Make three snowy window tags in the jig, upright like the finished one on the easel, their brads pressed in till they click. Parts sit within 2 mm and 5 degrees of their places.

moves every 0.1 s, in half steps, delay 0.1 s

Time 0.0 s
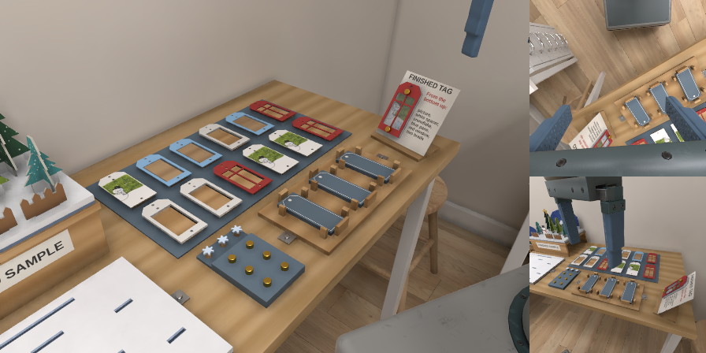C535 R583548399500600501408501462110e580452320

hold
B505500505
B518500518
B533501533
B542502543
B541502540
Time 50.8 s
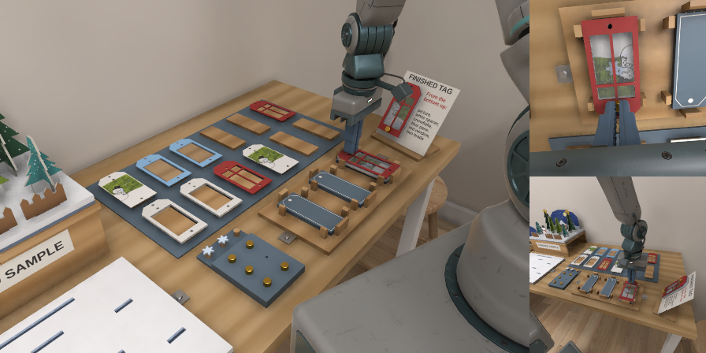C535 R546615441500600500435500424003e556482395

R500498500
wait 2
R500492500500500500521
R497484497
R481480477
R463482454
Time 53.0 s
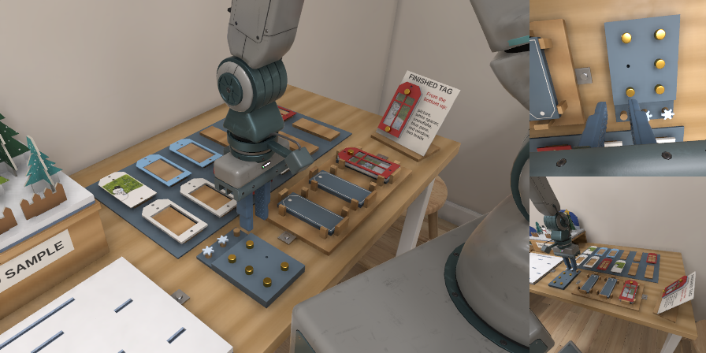C535 R497612381500600501434500425024e522472360

hold
hold
hold
R501514498
R502530496
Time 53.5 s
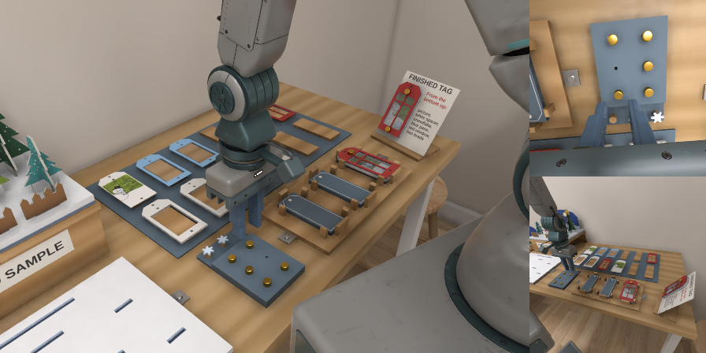C535 R495613379500600500434500425024e520472359

R502534496
R501526498
R501514498
R500506500
hold
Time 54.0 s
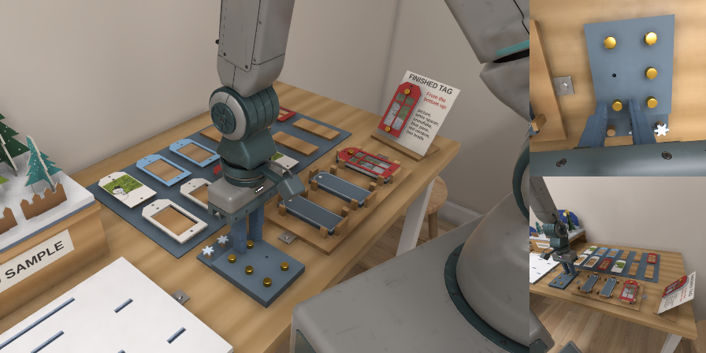C535 R495619378499600500434500425024e516477362

hold
R502500501500500500476
hold
hold
hold
R500496500
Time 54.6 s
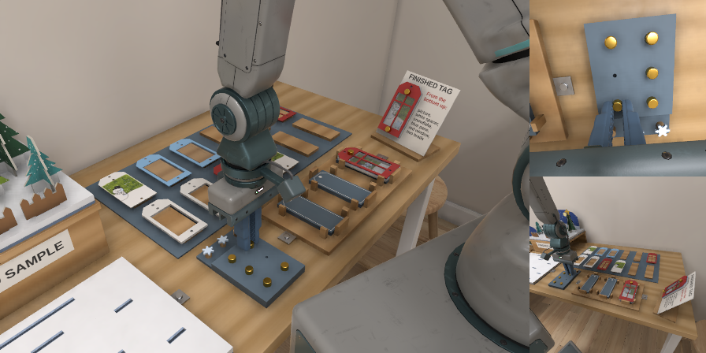C535 R495620378499600500434500425010e515477362

R500478500
R502462501
R517454511
R535458525
R558468543
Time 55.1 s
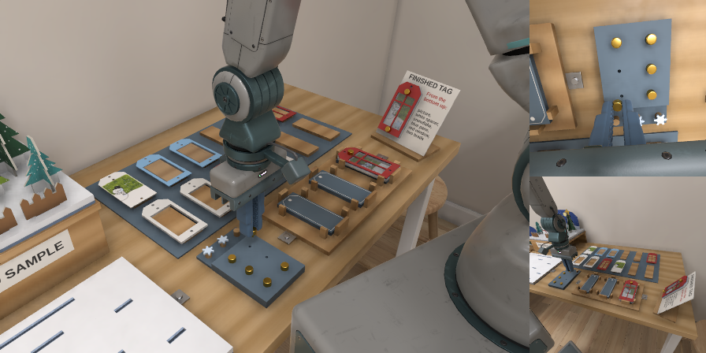C535 R497612380499600501434500425010e520472359

R573480554500498500500
R581488559
R584496558
R583500560
R583500560
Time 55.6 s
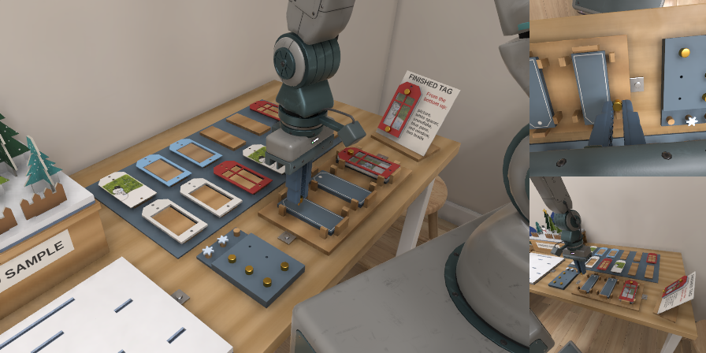C535 R517608394499600501435500424010e536468367

R583500562
R583500560
R582500559
R582500559e551508529
R583502562500500500500e550510531
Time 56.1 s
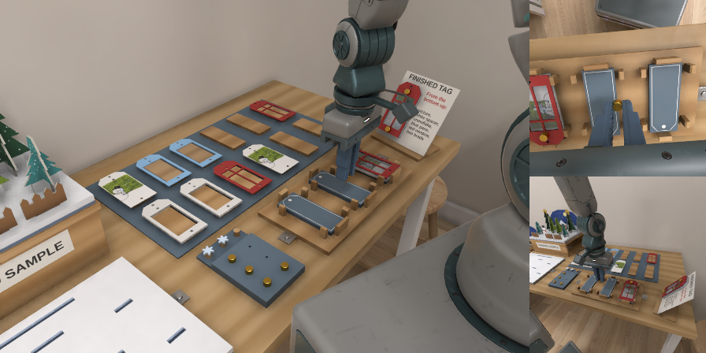C535 R539608410500600501435500424010e551468377

R582506559
R577508555
R566512549
R550514536
R531514524
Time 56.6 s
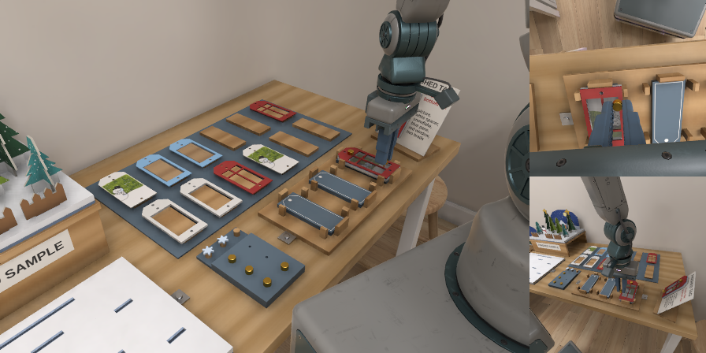C535 R560610426499600501435500424010e565473387

R514508512
R505502504
hold
hold
R500508500
R502514501
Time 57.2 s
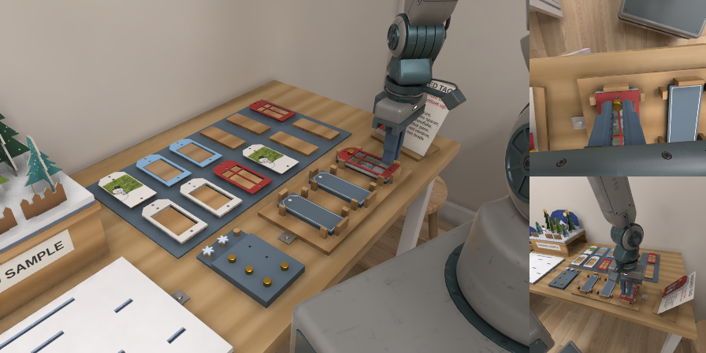C535 R562611427500600501435501424010e566474388

R502518501
R500516500
R500514500
R500510500
R501506498
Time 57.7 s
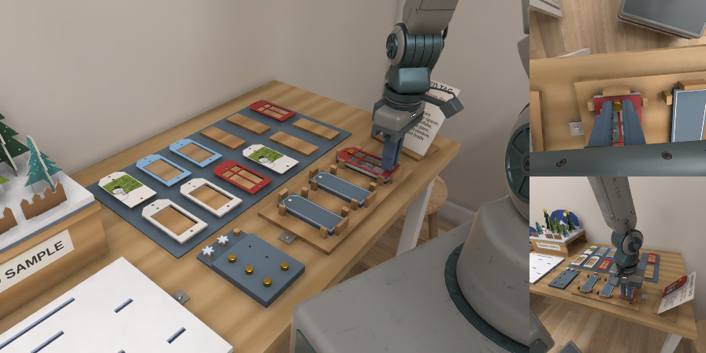C535 R562615427500600501435500424010e566477391

hold
hold
R500500500
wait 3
R500500500500500500510
hold
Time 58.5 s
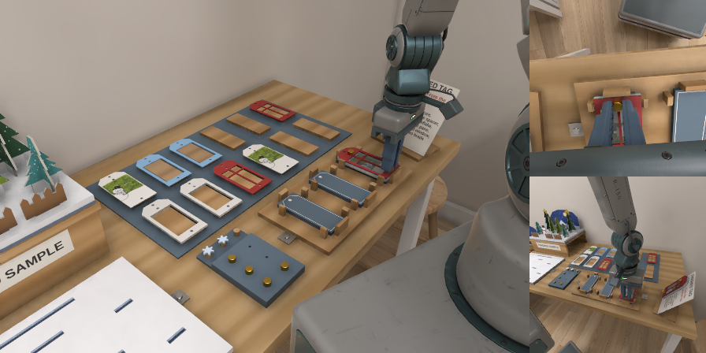C535 R562616427500600501435500424020e566477391

hold
hold
R500496500
R503488497
R504484495498500499500
R504490495
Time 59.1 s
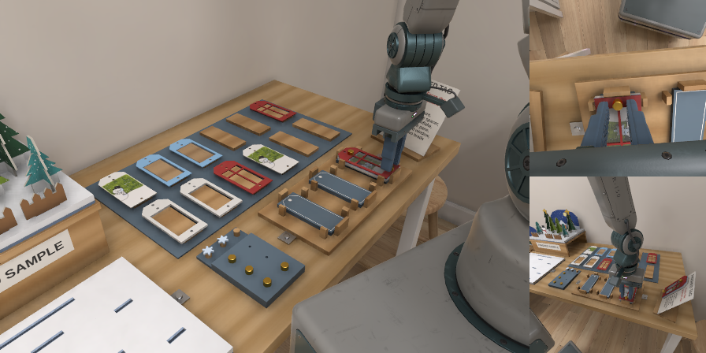C535 R563614427500600501435500424020e566476390

hold
hold
hold
R500500500500500500486
hold
hold
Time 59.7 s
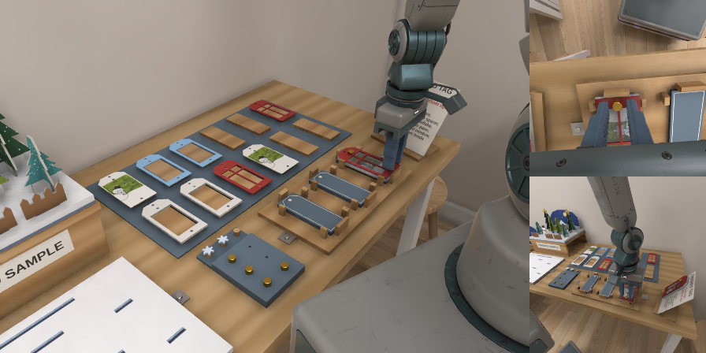C535 R563613426500600500435500424015e567475389

hold
R500502500
R500510500
R500516500
R499518502
R499522502
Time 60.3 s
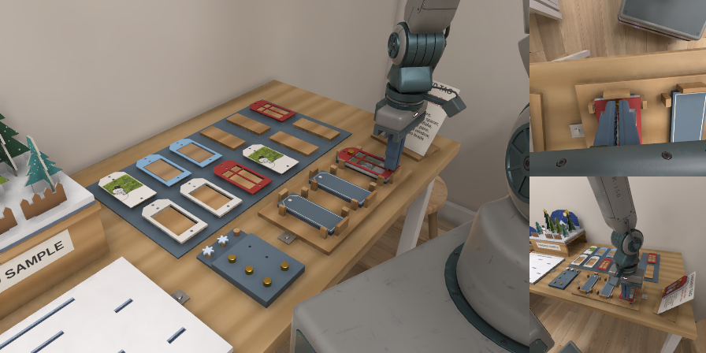C535 R563615426500600500435500424003e567476390

R500526500
R500528500
hold
R500522500
R500508500
R500498500
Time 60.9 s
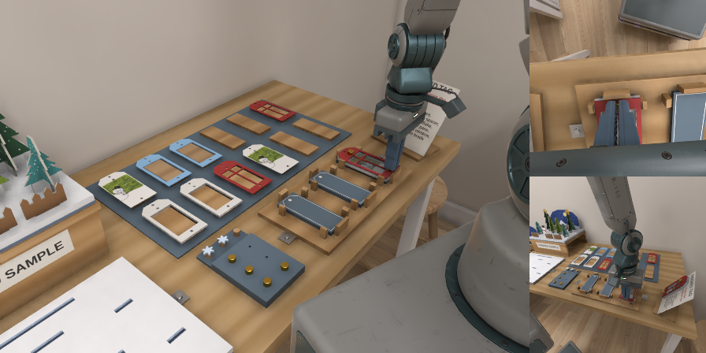C535 R563615426500600500435500424003e566477391

R500496500
hold
hold
hold
R500492500500500500540
R495486502500500500540
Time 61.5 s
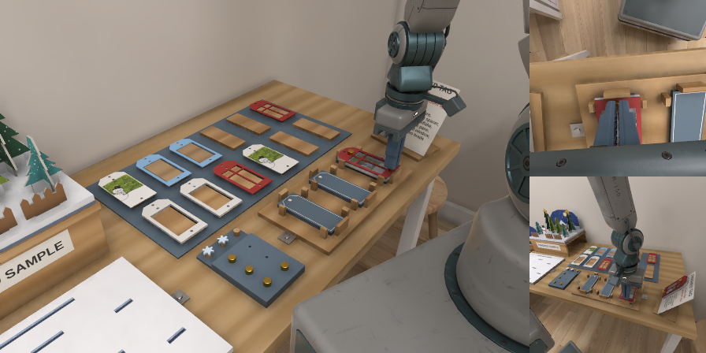C535 R563614426500600500435500424003e567476390

R475482507500500500540
R451482514500500500527
R426486522
R410492526
R402498527
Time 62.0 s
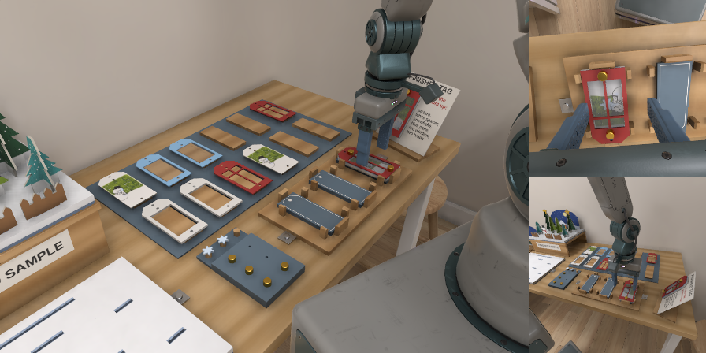C535 R549610431500600500435500424068e558475388

R402500529502500501500
R402500527
R402502527
R402504527
R404506528
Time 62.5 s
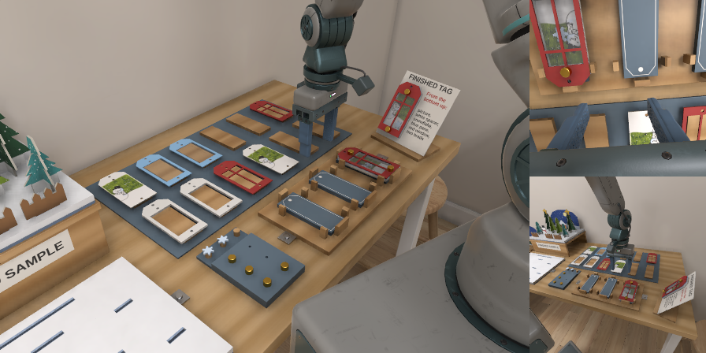C535 R525610437500600500435500424068e546479389

R411510526
R424516523502500501500
R444518516
R463518511
R482510506
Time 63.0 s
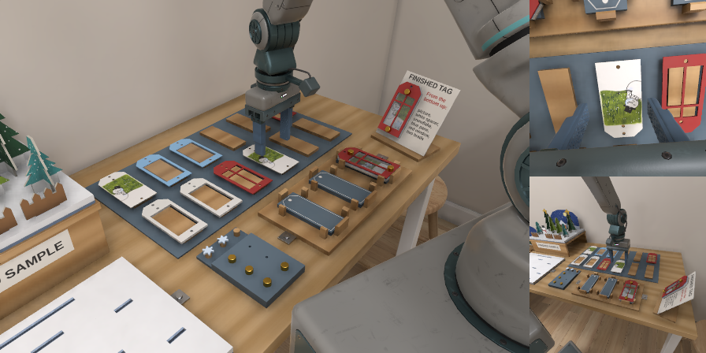C535 R505613443500600501435501424068e534488392

hold
hold
hold
R501516498
R501530498
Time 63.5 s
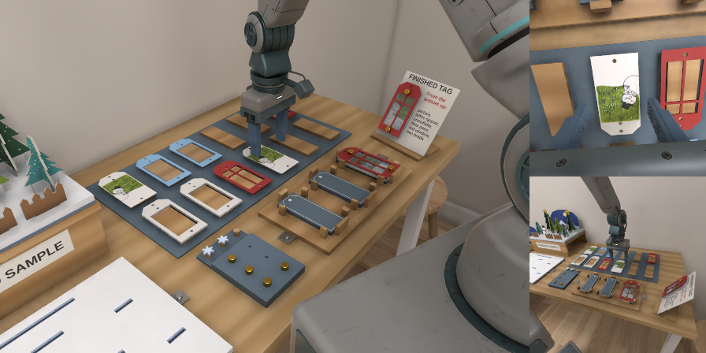C535 R504614443499600501435501424068e532489392

R501534498
R500526500
R501514498
hold
R500500500
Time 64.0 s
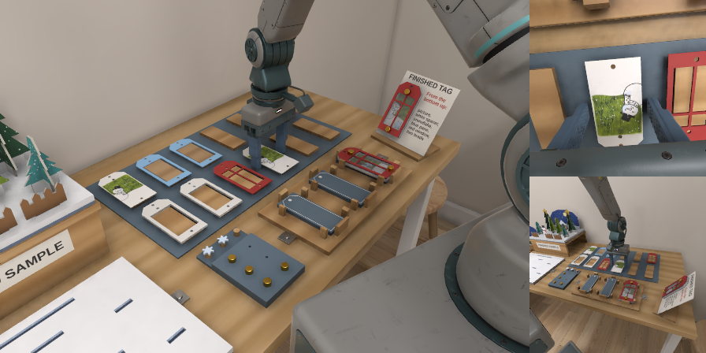C535 R504621443499600501435500424068e531493395

hold
R500500500500500500486
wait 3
R502498501
R502490501
R503478499
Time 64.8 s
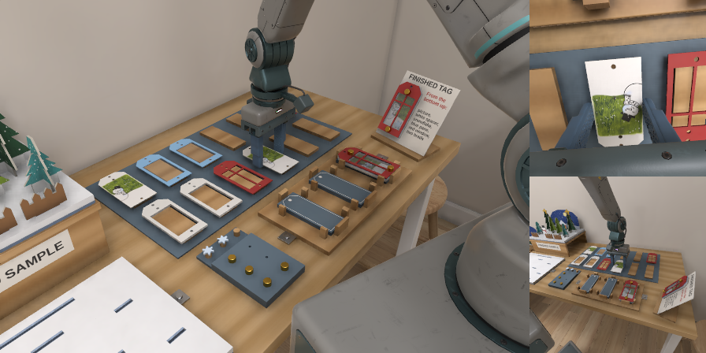C535 R504621443499600501435500424057e531493395

R516462487
R535454473
R560458453
R579470439
R589486431
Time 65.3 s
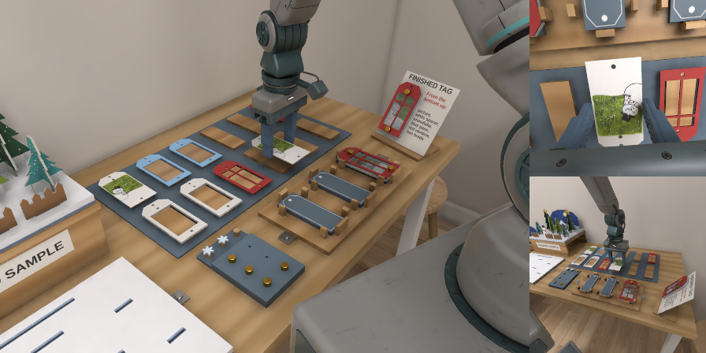C535 R511612437499600501435501424057e537484389

R590498429
R584508433
R573514444
R554518457
R536518471
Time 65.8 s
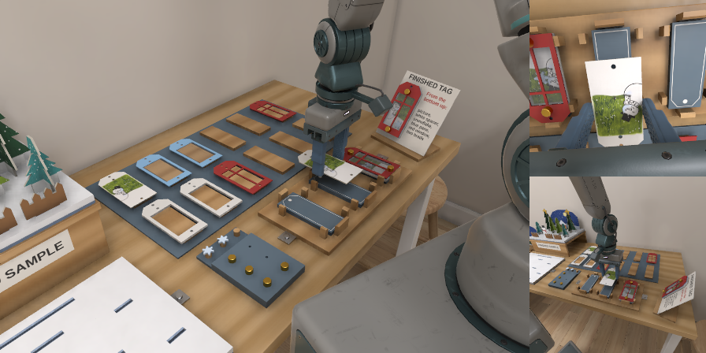C535 R535612419499600501435501424057e549474384

R516512487
R506504496
R500500500
hold
hold
R500510500
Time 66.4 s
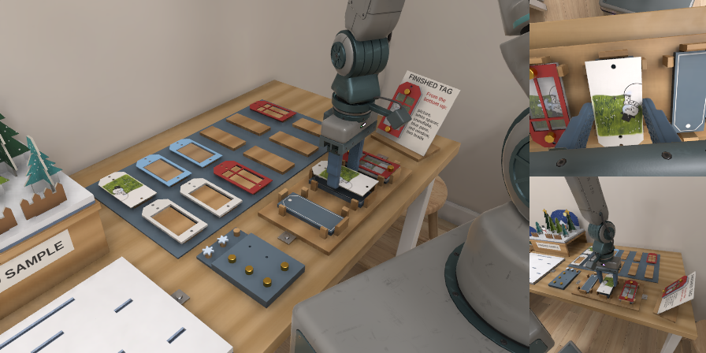C535 R538614417500600501435501424057e550474385

R500520500
R500522500
R498518499
R500514500
R500512500
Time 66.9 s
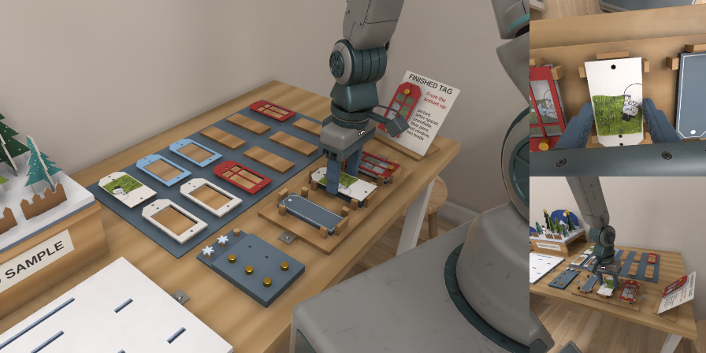C535 R538618417500600501435501424057e549477388

hold
R500504500501500498497
R500502500
hold
hold
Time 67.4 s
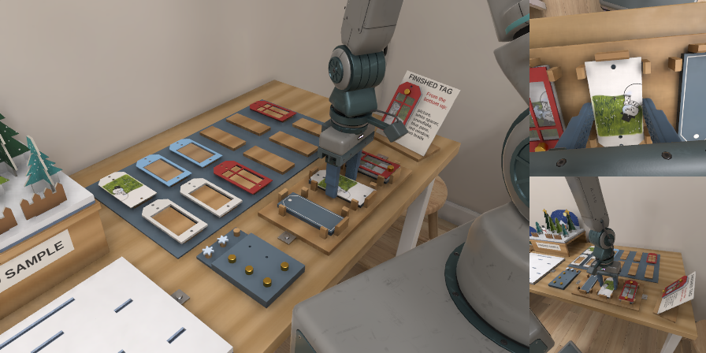C535 R538620417500600502435501424057e547478389

hold
R500500500500500500512
hold
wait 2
R500492500
R500476500
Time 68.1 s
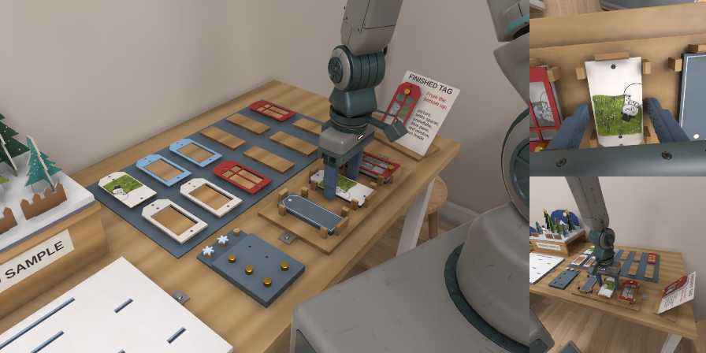C535 R538620417500600502435501424069e547478389

R490464498
R468462498
R440468495
R414476493
R402486492
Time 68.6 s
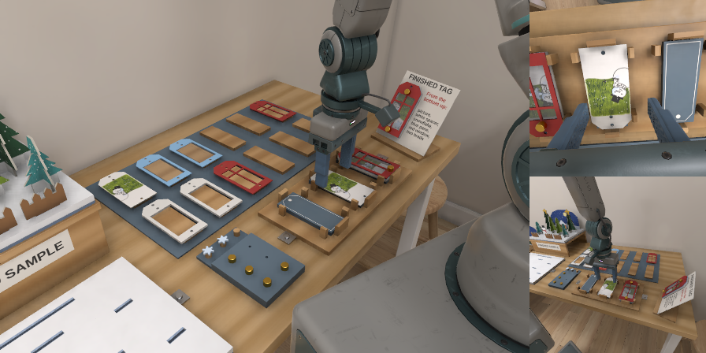C535 R531612416500600502435501424069e545473382

R397494492
R395500492
R395500492
R395502492499500502500
R395502492
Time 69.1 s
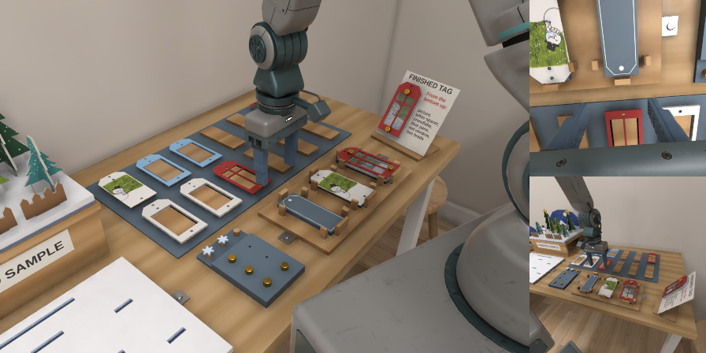C535 R504610414500600502435501424069e530476376

R402506492
R410512493
R427514494
R450516497
R471512497
